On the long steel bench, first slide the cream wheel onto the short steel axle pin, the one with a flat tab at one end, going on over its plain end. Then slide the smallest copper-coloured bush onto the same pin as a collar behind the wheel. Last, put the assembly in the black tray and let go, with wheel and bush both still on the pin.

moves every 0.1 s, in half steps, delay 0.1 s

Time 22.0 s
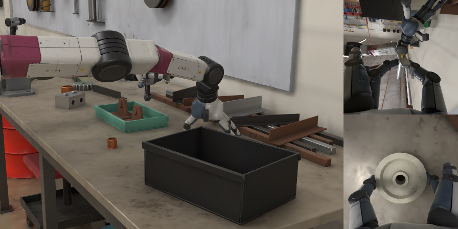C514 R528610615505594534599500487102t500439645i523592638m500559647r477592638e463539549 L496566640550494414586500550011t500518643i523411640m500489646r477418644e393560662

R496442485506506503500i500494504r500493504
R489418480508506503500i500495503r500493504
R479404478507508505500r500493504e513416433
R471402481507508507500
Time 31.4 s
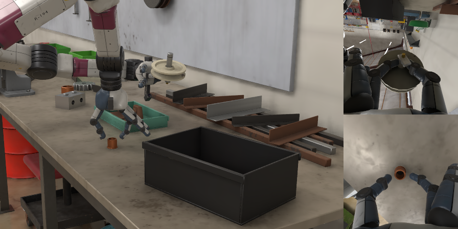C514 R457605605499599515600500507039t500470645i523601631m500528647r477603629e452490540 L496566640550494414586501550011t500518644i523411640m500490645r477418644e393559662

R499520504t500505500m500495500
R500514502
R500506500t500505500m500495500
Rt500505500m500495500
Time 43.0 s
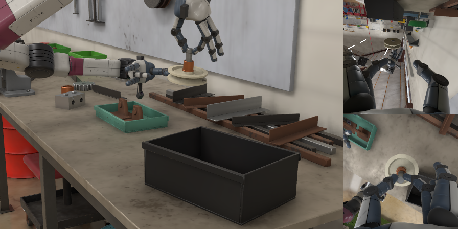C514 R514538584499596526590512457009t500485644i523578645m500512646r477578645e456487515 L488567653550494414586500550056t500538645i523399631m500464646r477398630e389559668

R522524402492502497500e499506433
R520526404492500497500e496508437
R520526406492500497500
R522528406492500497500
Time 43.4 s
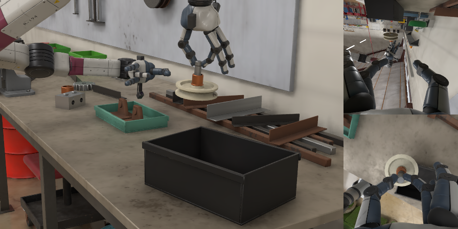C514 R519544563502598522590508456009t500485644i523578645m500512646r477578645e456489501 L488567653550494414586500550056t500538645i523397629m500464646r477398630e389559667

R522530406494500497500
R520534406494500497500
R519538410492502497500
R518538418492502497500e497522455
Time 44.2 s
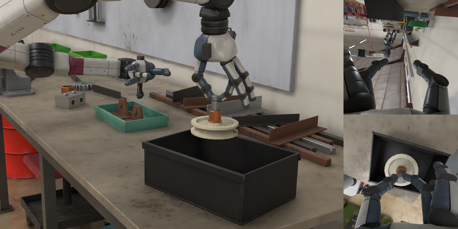C514 R527558530506599514590501455009t500485644i523578645m500512646r477578645e454495482 L488567653550494414586500550056t500538645i523397629m500464646r477398630e389559667

hold
hold
R500496500
hold
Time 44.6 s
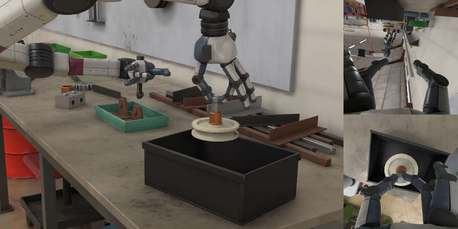C514 R527558529507599514589500455009t500485644i523578645m500512646r477578645e454495481 L488567653550494414586500550056t500538645i523397629m500464646r477398630e389559668

hold
hold
R498510500
R498528500
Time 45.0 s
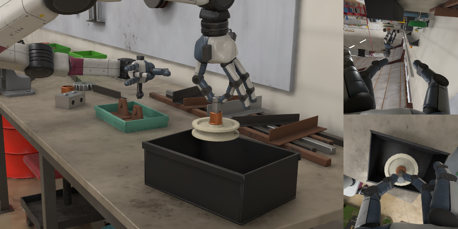C514 R527558529507599514589500455009t500485644i523578645m500512646r477578645e454495481 L488567653550494414586500550056t500538645i523397629m500464646r477398630e389559668

R500552502502500502500
R502570502504500503500
R500582502
R500584502504500501500e513536492
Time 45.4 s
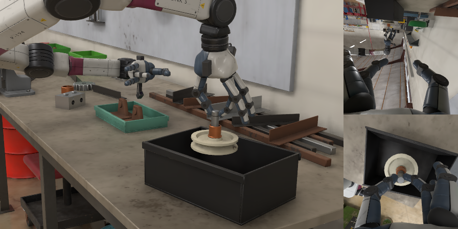C514 R527569530506599515589502455009t500485644i523578645m500512646r477578645e456498481 L488567653550494414586500550056t500538645i523397629m500464646r477398630e389559668

R500574502e513534494
R500560500502500500500e511526498
R500540500502500500500e507520497
R498526500e504512499
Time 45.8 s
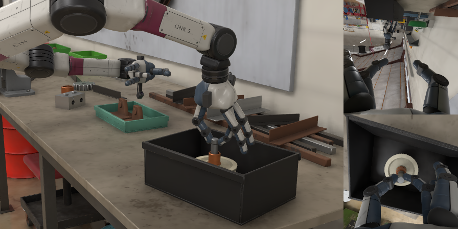C514 R527585530505598517589503455009t500485644i523578645m500512646r477578645e459505481 L488567653550494414586500550056t500538645i523397629m500464646r477398630e388559668

R498514500
R500510500t500518491m500472484
Rt500506498m500490496
Rt500499500m500501500
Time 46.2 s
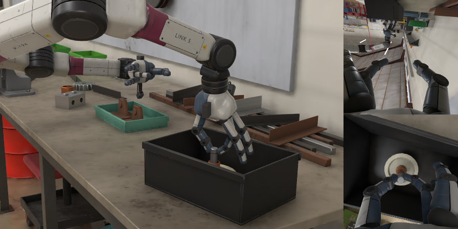C514 R527590530505598517589503455009t500485644i523578645m500512646r477578645e460507481 L488567653550494414586500550056t500538645i523397629m500464646r477398630e389559667

Rt500498500m500502500
Rt500497500m500503500
Rt500496500m500503500
Rt500495500i500512493m500505500r500512493
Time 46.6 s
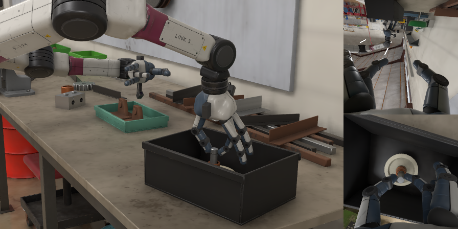C514 R527590530505598517589503455015t500482645i523578645m500515646r477578645e460507481 L488567653550494414586500550056t500538645i523397629m500464646r477398630e389559667

Rt500495500i500515491r500517490
Rt500496500i500516490r500518489
Rt500498500i500515490r500513491
Rt500501500i500511492r500509493
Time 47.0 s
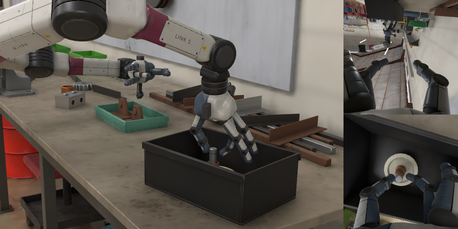C514 R527590530505598517589503455024t500477645i523591638m500519646r477593637e460507481 L488567653550494414586500550056t500538645i523397629m500464646r477398630e389559667

hold
Ri500502498r500504497
Ri500503497
hold
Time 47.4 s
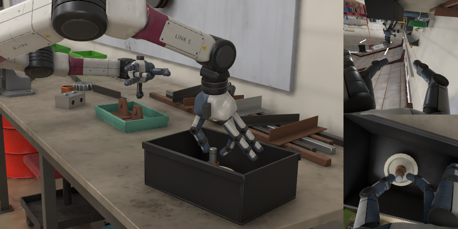C514 R527590530505598517589503455024t500478645i523599632m500520646r477601630e460507481 L488567653550494414586500550056t500538645i523397629m500464646r477398630e389559668

R500498500t500496500m500505500r500502498
R500490500t500490500m500511500
R500478500
R500458500
R500440500
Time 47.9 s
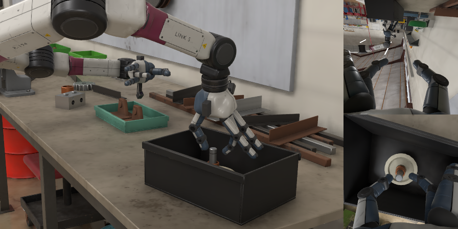C514 R527588530505598517589503455039t500471645i523600632m500528647r477601631e459506480 L488567653550494414586500550056t500538645i523397629m500464646r477398630e389559668

R500430500
R500426500
R500426502e490480500
R500432502
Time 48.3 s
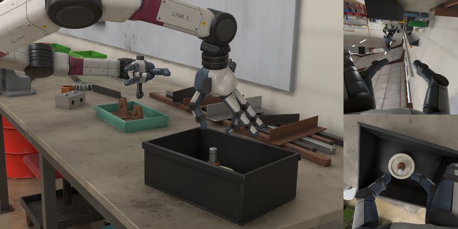C514 R527574530505598517589503455045t500468645i523600632m500531647r477601631e457501480 L488567653550494414586500550056t500538645i523397629m500464646r477398630e389559667

R500452500
R500468500
R500486500
hold
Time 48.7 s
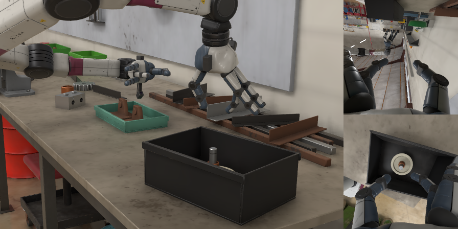C514 R527563530505598517589503455045t500468645i523600632m500531647r477601631e455498481 L488567653550494414586500550056t500538645i523397629m500464646r477398630e388560668

R500500500
hold
hold
hold
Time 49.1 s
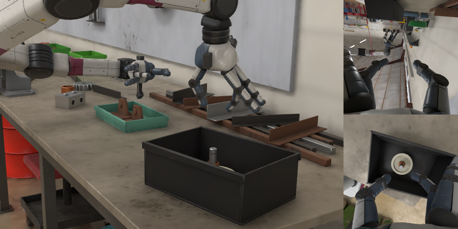C514 R527562530505598517589503455045t500468645i523600632m500531647r477601631e455497481 L488567653550494414586500550056t500538645i523397629m500464646r477398630e388560668

hold
hold
hold
hold
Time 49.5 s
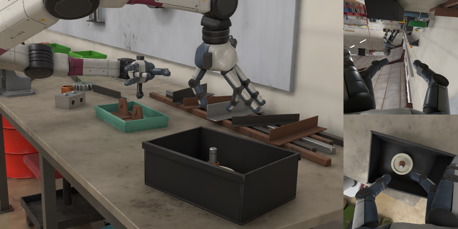C514 R527562530505598517589503455045t500468645i523600632m500531647r477601631e455497481 L488567653550494414586500550056t500538645i523397629m500464646r477398630e388560668

hold
hold
hold
hold
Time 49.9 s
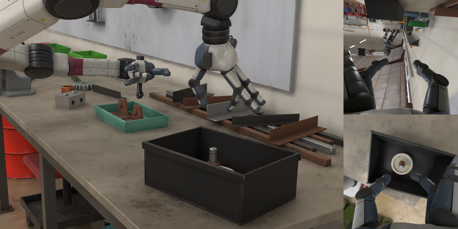C514 R527562530505598517589503455045t500468645i523600632m500531647r477601631e455497481 L488567653550494414586500550056t500538645i523397629m500464646r477398630e388560668

done
